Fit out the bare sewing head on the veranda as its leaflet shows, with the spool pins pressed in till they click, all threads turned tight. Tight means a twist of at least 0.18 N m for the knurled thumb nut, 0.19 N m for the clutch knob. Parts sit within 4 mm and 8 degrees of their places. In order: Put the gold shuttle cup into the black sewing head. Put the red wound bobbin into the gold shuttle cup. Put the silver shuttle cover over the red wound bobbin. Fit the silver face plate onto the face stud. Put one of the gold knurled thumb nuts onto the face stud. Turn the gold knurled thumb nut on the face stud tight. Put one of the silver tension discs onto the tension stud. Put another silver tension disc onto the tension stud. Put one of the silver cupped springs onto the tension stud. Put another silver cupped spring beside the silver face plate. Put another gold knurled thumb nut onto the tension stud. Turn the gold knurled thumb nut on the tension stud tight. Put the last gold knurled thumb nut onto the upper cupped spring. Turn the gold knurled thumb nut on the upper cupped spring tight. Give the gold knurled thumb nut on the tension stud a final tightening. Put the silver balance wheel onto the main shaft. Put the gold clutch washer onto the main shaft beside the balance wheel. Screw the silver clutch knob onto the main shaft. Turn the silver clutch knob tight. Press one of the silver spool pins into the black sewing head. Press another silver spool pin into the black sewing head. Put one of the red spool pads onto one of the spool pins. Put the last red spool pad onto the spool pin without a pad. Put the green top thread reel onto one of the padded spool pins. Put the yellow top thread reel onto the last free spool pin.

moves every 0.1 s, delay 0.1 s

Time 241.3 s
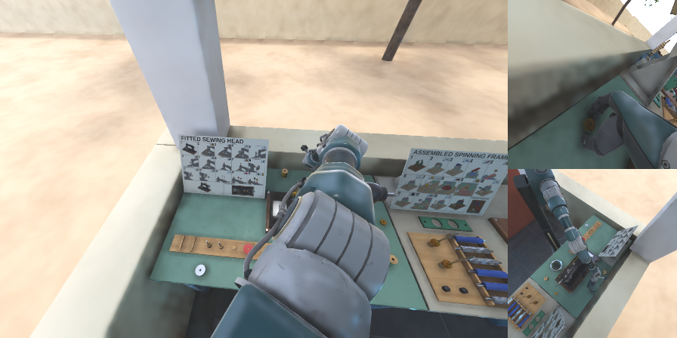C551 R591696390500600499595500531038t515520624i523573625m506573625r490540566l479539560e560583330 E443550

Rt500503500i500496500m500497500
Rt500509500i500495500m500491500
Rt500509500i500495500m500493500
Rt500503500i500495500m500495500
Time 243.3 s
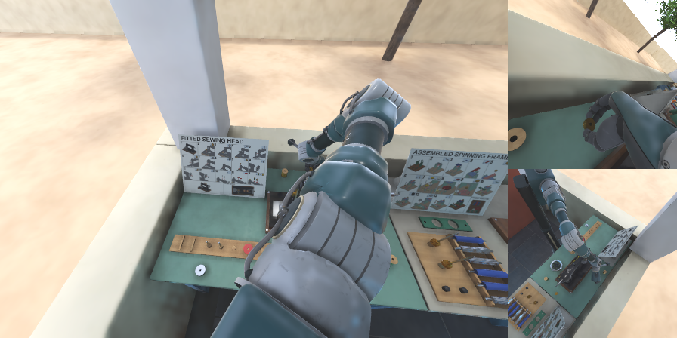C551 R571674387501600498574501567018t515531624i524564625m506564625r490541557l479541552e569553331 E443550

R452474490499471501500t501512496m500493497r500501499
R452474488499471501500t501512497i499495499r500502499
R453473487499471501500e507482492
R454473487500471501500m500494498
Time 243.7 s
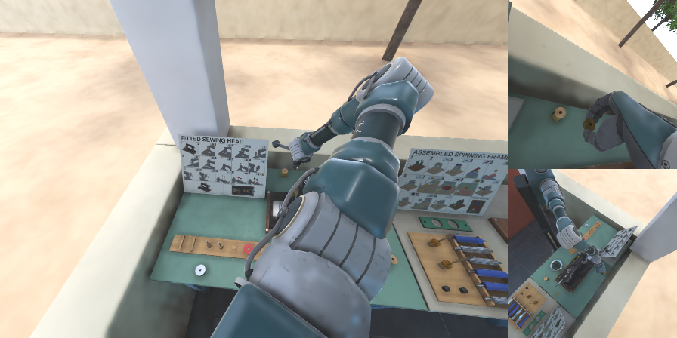C551 R548661383501600497536503593018t515530624i523564625m506563625r490543556l478542551e572541327 E443550

R455473486500471501500t500511497
R455474484500471501500t500510497i500496499
R455474484500471501500t500509497m500495498
R456473483500471501500t500508498i500497499
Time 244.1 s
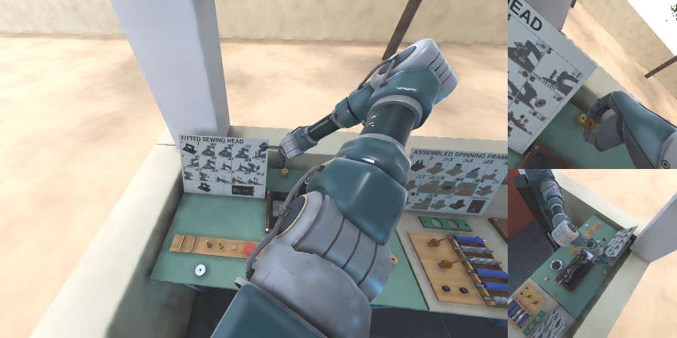C551 R532651378501600497500503600018t515530624i524564625m506564625r490543556l478542551e573536325 E443550

R456472482501471501500
R455472482501472501500t501509498
R454472482501474501500
R455472483500478501500t501511497i499496499m500494498
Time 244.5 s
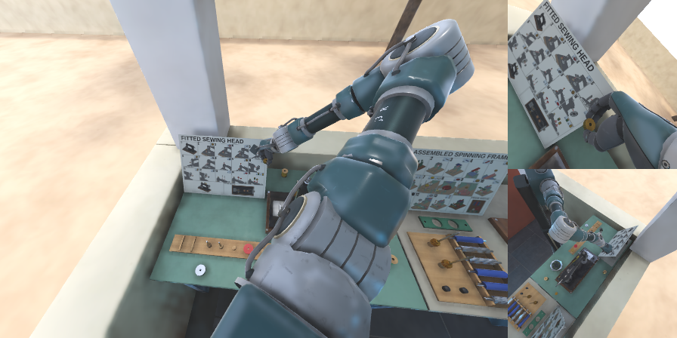C551 R511639371501600499455502589019t515530624i524564625m506564625r490543556l478542551e572528324 E443550

R458474484500482501500
R467479488500488501500
R478485492500494500500
R490492496500498500500
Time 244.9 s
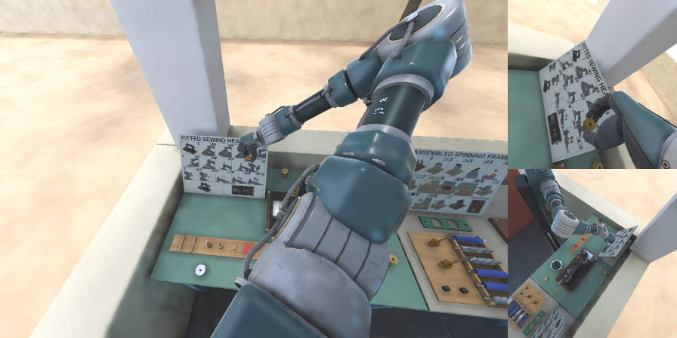C551 R496629365501600499436501577019t515530624i524564625m507564625r490543556l478542551e568523325 E443550

R497497498
R500499498500500501500
hold
hold
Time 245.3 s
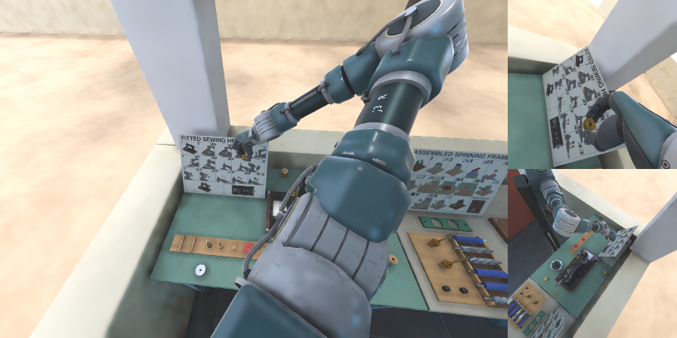C551 R494628365501600499436501577019t515530624i524564625m507564625r490543556l478542551e567523325 E443550

hold
hold
R501500499
R502500499
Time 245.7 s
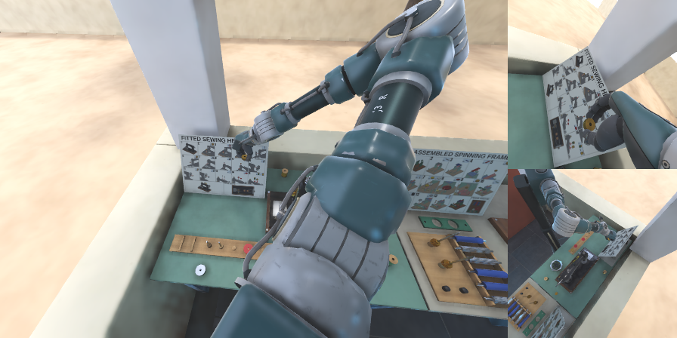C551 R494628365500600499436501577019t515530624i524564625m507564625r490543556l478542551e567523325 E443550

hold
hold
hold
hold
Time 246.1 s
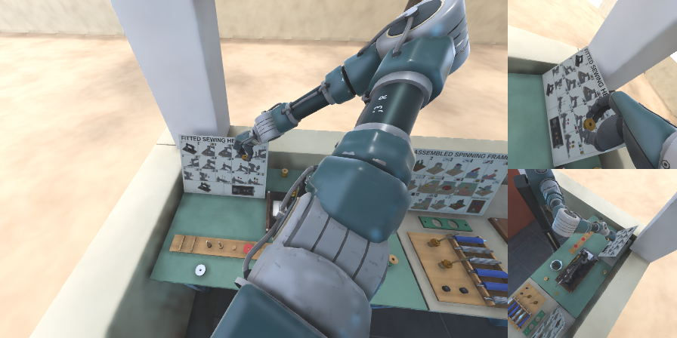C551 R494628365500600499436501577019t515530624i524564625m507564625r490543556l478542551e567523325 E443550

hold
B499505493
B496513481
R500499497 B492524466
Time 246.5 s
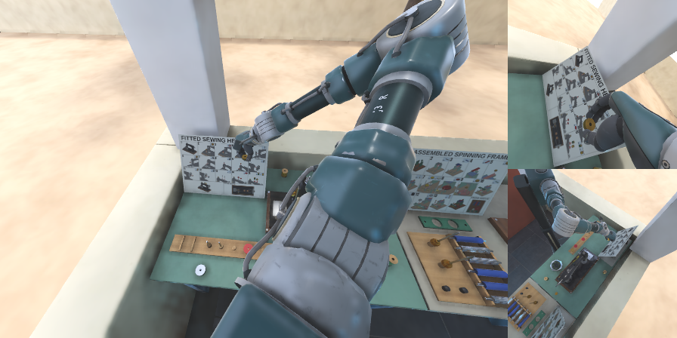C551 R494628365500600499436501577019t515530624i524564625m507564625r490543556l478542551e567523324 E443550

B489534453
B487543441
B485550432
B484554426
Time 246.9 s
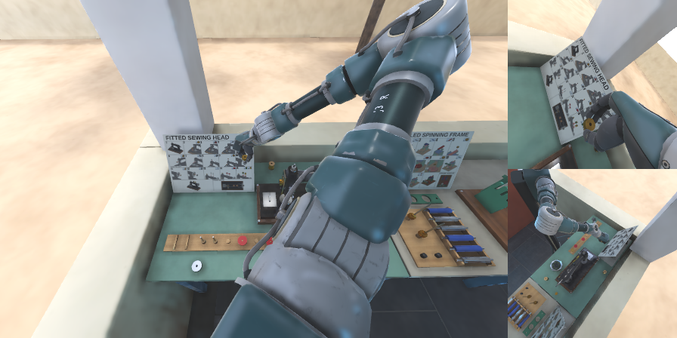C551 R494628364500600499436501576019t515530624i524564625m507564625r490543556l478542551e567523323 E443550

B485555423
B486555424
B486552427
B486547434
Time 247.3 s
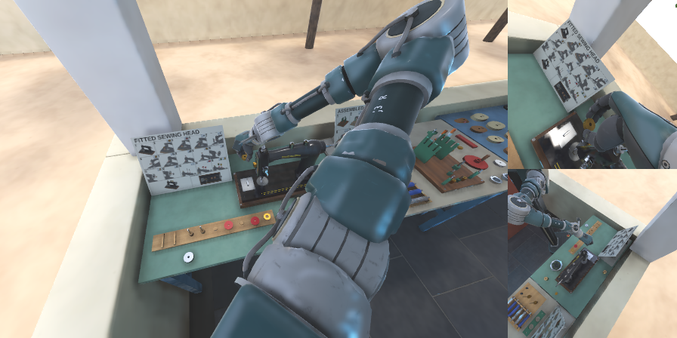C551 R494628365500600499436501577019t515530624i524564625m507564625r490543556l478542551e567523325 E443550

B488540443
B490533455
B493523468
B496512482
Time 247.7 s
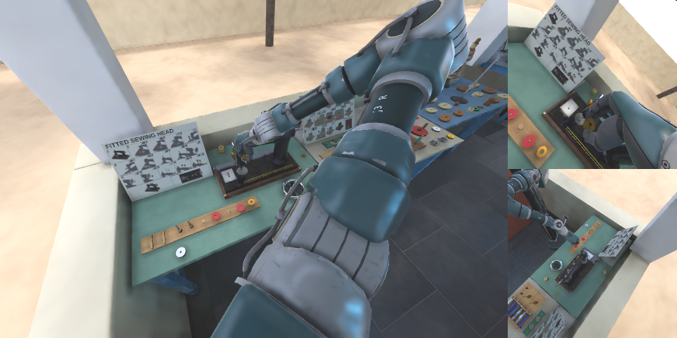C551 R494628366500600499436500577019t515530624i524564625m507564625r490543556l478542551e567523326 E443550

hold
hold
hold
Rt502510497m499493497
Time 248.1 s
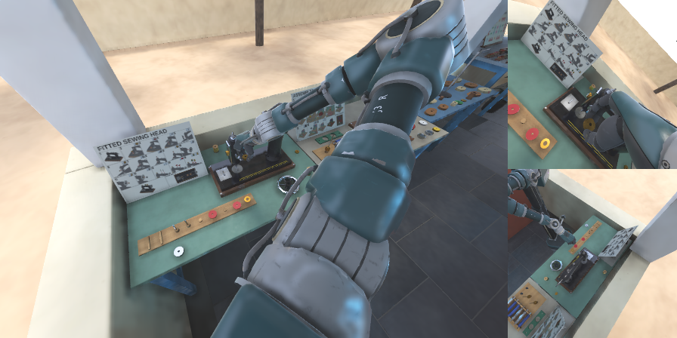C551 R494628366500600499436501577019t515530624i524564625m507564625r490543556l478542551e567523325 E443550

hold
hold
hold
Rt501513497i499494499m500493498
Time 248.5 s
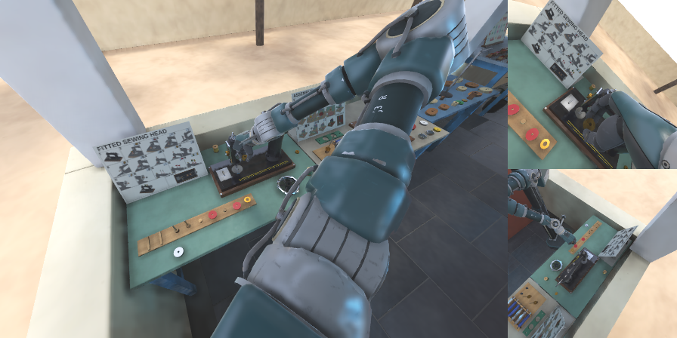C551 R494628365500600499436501577018t516530624i524564625m506563625r490543556l478542551e567523325 E443550

Rt500513496
hold
hold
Rt500510497i499495498
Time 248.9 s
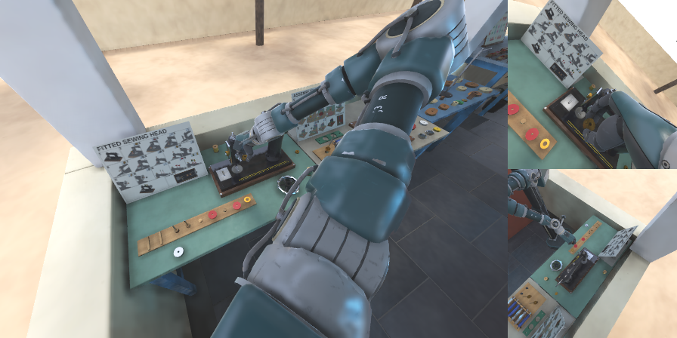C551 R494628365500600499436501577018t516531624i524564626m506563625r490543556l478542551e567523325 E443550

Rt500508498i500497499m500494498
Rt500507498m500495498
R500501499
R499510503501499499500
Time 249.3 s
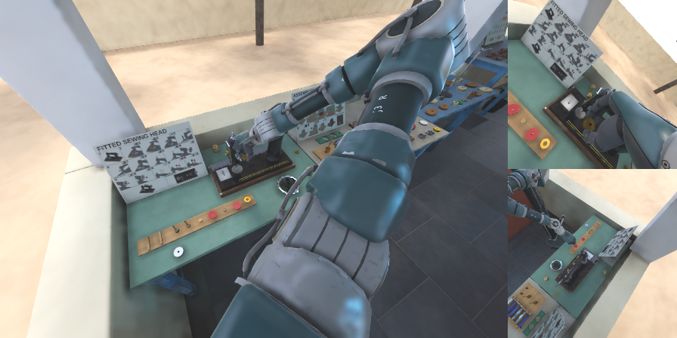C551 R494628365500600499436501577019t515530624i524564625m506563625r490543556l478542551e567523325 E443550

R498521507501498498500
R497529507503495495500
R499530504506490492500t500509498m500494498
R501524495508485488500i499496499
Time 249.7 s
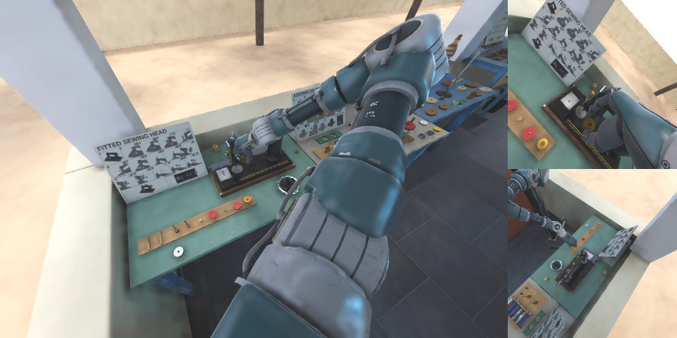C551 R494636368504600501433502574019t515530624i524564625m506563625r490543556l478542551e567531328 E443550

R504517487510482485500
R504510483511480483500
R504506484512479483500i499497499
R503505487512479483500t500508498m500495498
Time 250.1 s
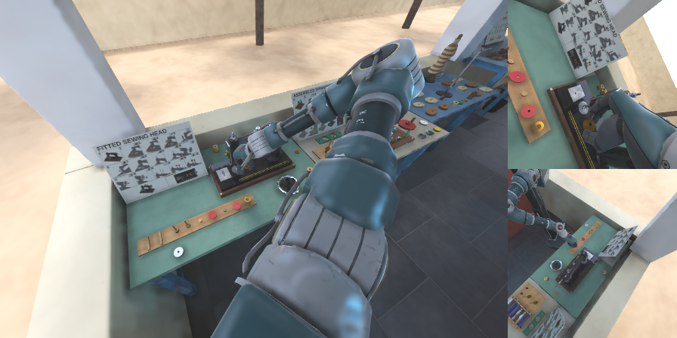C551 R495644365521596517418508556019t515530624i524564625m506563625r490543556l478542551e565538331 E443550

R502505490512479482500i500498499
R501506492511479482500
R501505493511479482500
R501505495512479482500t500509498i499497500
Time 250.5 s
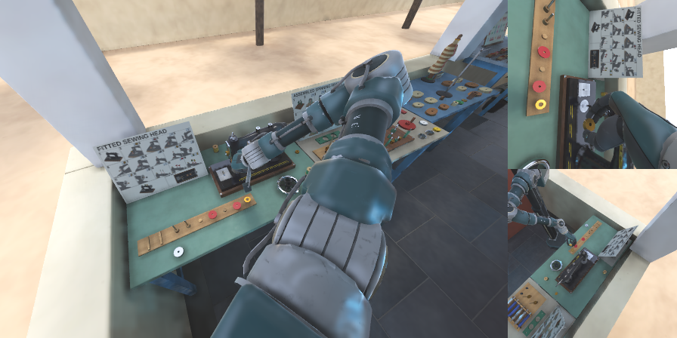C551 R497646362536582545408526528019t515530624i524564625m506563625r490543556l478542551e565545333 E443550

R500505496512479483500t500510497m500494497
R500506497512479483500i499496499
R500505498512479482500t500509498
R500506499512479482500t500508498i500497499
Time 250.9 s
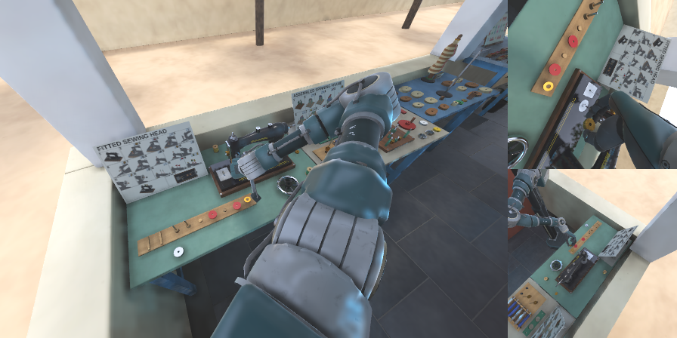C551 R497647362538565566410543509018t515530624i524564626m506563625r490543556l478542551e565553333 E443550

R500505500512479482500t500510498m500494498
R500506500511479482500t500511497
R500505501511479482500i499497499
R500505501512479482500t500510497
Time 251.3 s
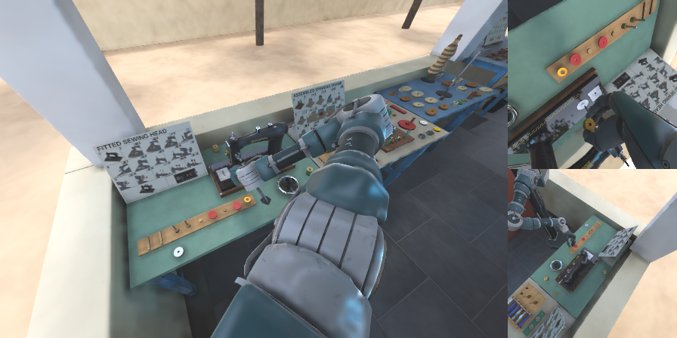C551 R497649363528544585424565492019t515530624i524564625m506563625r490543556l478542551e567564332 E443550

R500505502512479482500t500508498
R500506503512479482500
R500505504512479483500
R501505504511479483500t500509498
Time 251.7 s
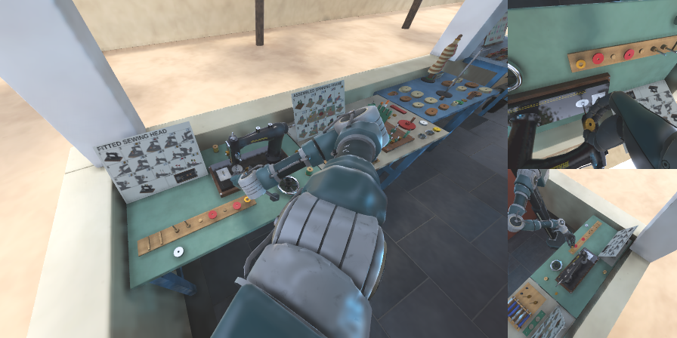C551 R496651365509523597447584485019t515530624i524564625m506563625r490543556l478542551e567570330 E443550

R500505505511479482500
R499505508512479482500
R498504510512479482500
R497503513511480483500
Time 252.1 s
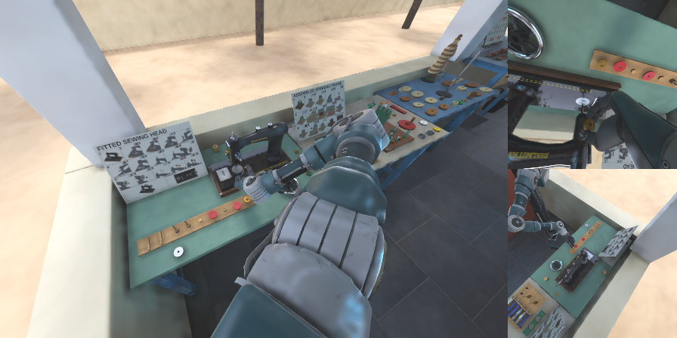C551 R495653368482508598475596488019t515530624i524564625m506563625r490543556l478542551e568571330 E443550

R496503515510481485500i500498500m500494498
R494502517507486489500t501508498
R493501516504492493500
R495499510502496497500t500506498m500495498
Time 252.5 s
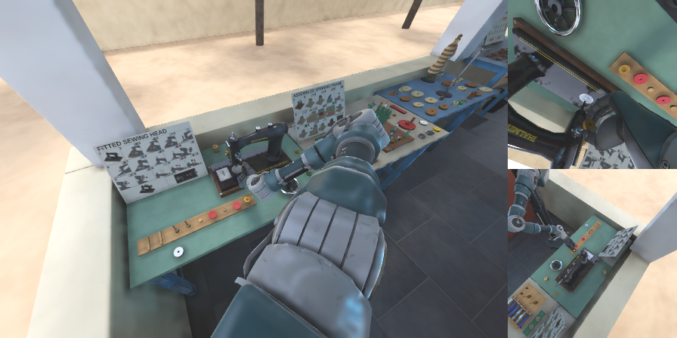C551 R492654374458501591498600498019t515530624i524565625m506564625r490543556l478542551e567571330 E443550

R498499503t500504499i500499500m500496499r500499502l500500502
Rr500499503l501499502
Rr500499503l501499503
R500499499500501500500t500504499r500499502
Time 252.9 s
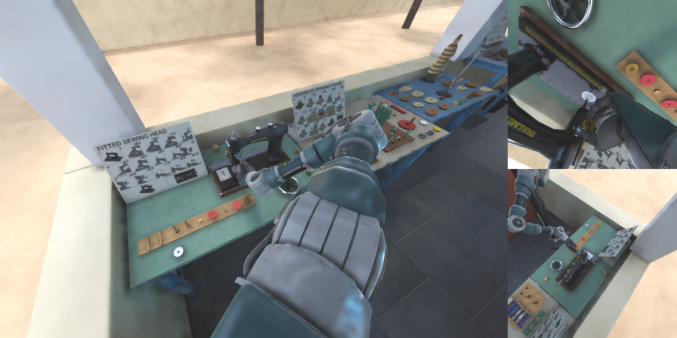C551 R490654377455500589500600500020t515530624i524565626m507564626r490542558l478541552e567572330 E443550

R499499500498502498500
R497498502496502497500
R496498503496501498500
R497499504
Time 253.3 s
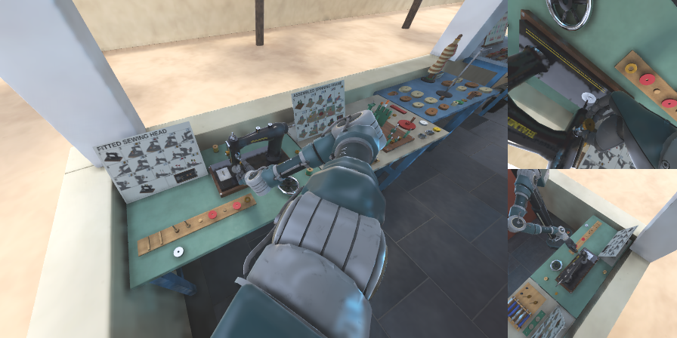C551 R490654377456504590503600497020t515529624i524565626m507564626r490541560l479541554e567572330 E443550

R498499504
R498499504
R497499504
R497499504500500502500
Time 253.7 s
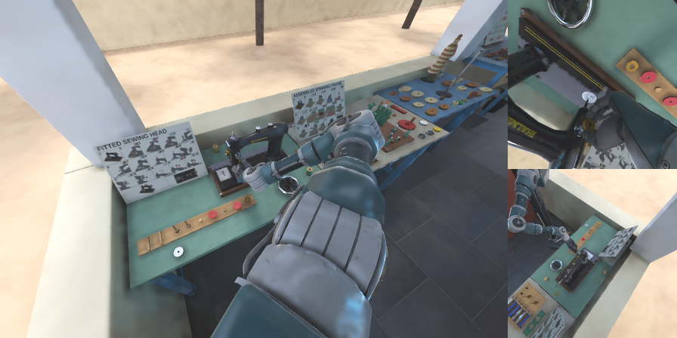C551 R489654380457506590503600495020t515529624i524565626m507564626r490541560l479541554e566572330 E443550

R499499502497500507500
R500499500493500514500
R500499500491500520500
R500499500489500523500
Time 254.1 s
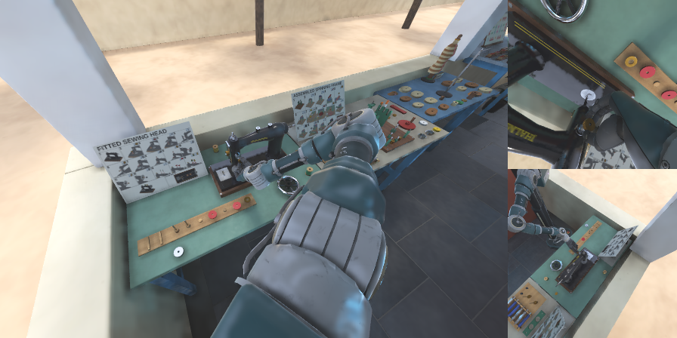C551 R488654381456506590493599490020t514529624i524565626m507563626r490541560l479541554e567570331 E443550

R501499500488500524500t502505499i499498499
R500499500488500525500
R500499500488500524500t502506499m499496498
R501499500488499524500t502508498i500497499r500500499l500500499
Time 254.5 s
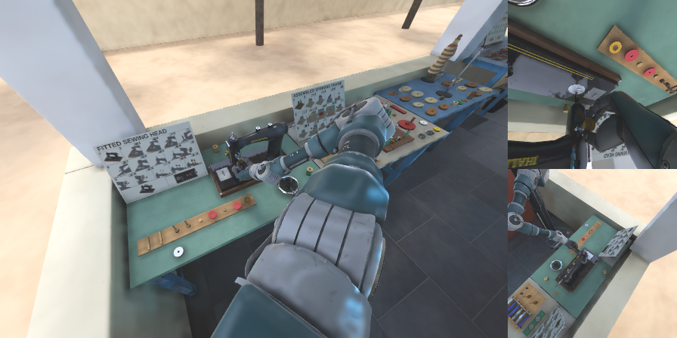C551 R488654381455505589457586473019t515529624i524564625m507563626r490541560l479541554e568564331 E443550

R501499500489499524500t502510498i499496499m500494498r500501498
R500499500488500525500i499495499m500494498l500501498
R500499500487500527500t502510497m500493497r500501498
R500499500486500530500r499501498l500501498
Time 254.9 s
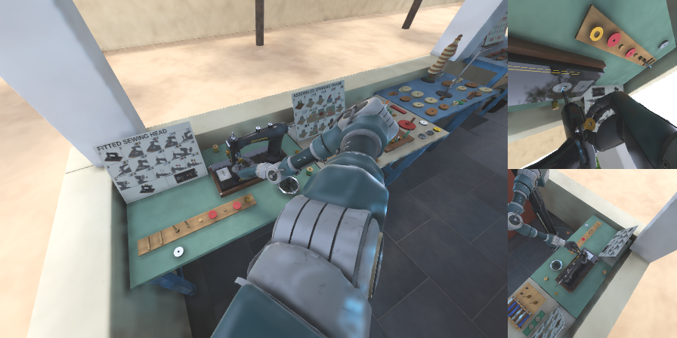C551 R489654381453505588431560460018t515531624i524565625m506563625r490542558l478541552e570567330 E443550

R500500500484500535500t502508498m500494498
R500500499481500540500
R501500499479500543500t502509498m500493498
R500500499479499544500
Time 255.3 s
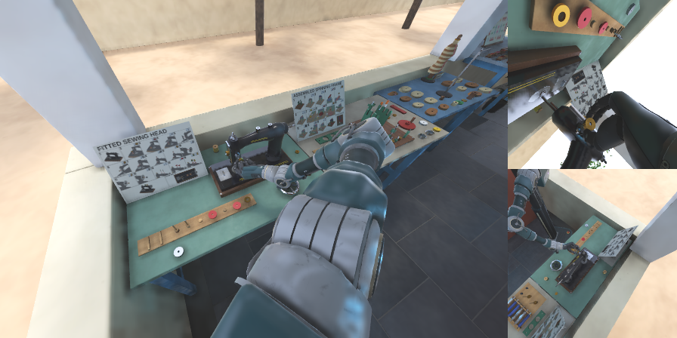C551 R489654381452503588414516452018t515531624i524565626m506564625r489543556l478542551e571577326 E443550

R500500499479500545500t501508498m500494497
R500500499479500545500t501507499i499495499
R500500498479501544500t501506499i499496499m499495498
R499500498479501544500
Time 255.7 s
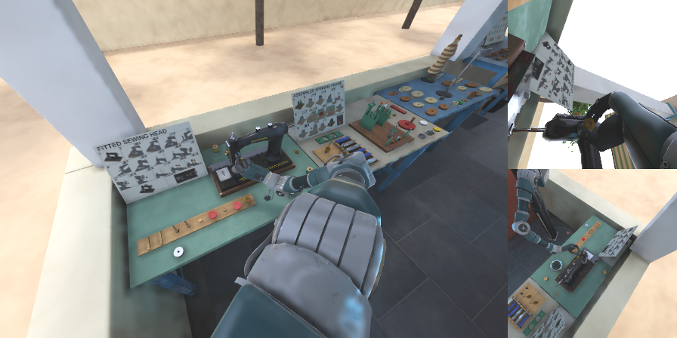C551 R488654381450501587425449458018t515531624i524565626m507564625r489543556l478542551e567598318 E443550

R499500498479501544500i500497499
R499500498480501543500t500505498r500500501l500500501e471538478
R500499499486501530500t500504499m500496499l501499501
R500499499494500513500r500499502l501499502
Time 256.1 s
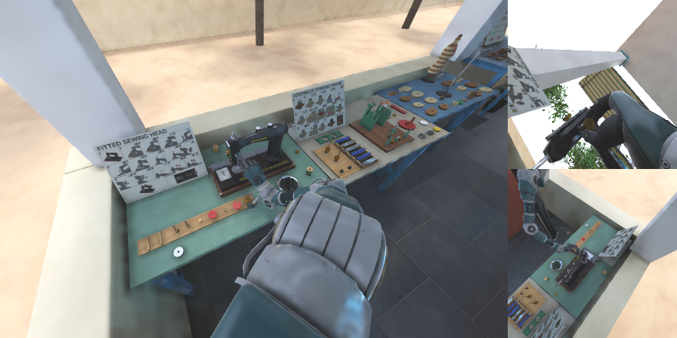C551 R488654381452497588472406482019t515530624i524565625m506563625r489543556l478542551e556615309 E443550

Rt501508498i499497499m500496498
Ri499497499r500500499l500501500
Rt501509498i499496499m500496498l500501499
Rt501510498i499495499m500495498
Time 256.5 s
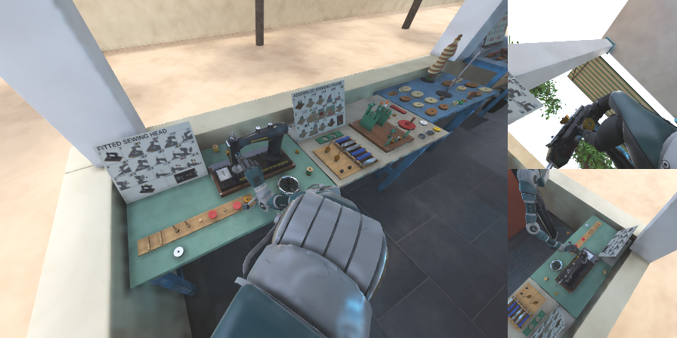C551 R488654381452497588483402487019t515530624i524564625m506563625r490542557l478542552e554617308 E443550

Rt501511497m500494498l500500499
Rr500501499
R500498499t501510497
Rt501509498m500495498
Rt501508498i499496499
Rm500496499
R500498499500501499500t501505499i500498499m500498499
R500498498499502497500t500501500i500499500m500499500
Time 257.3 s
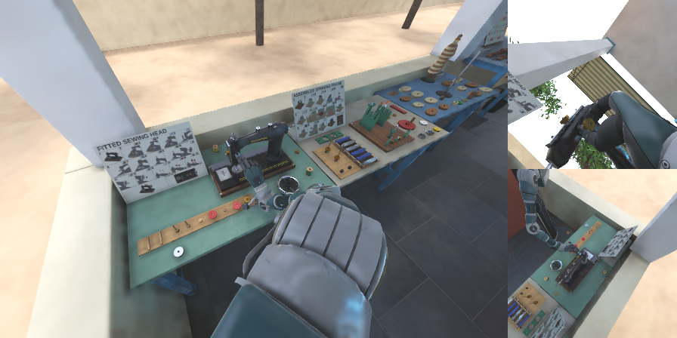C551 R488654381453497588482402487019t515530624i524564625m506562625r490543556l478542551e554617308 E443550

R500498497500503492500t500499500i500501500m500501500
R500498497505502484500t500499500i500502500m500502500
R500499497512501473500t500499500i500503500m500503500
R500499498519500461500t500498500i500503500m500503500
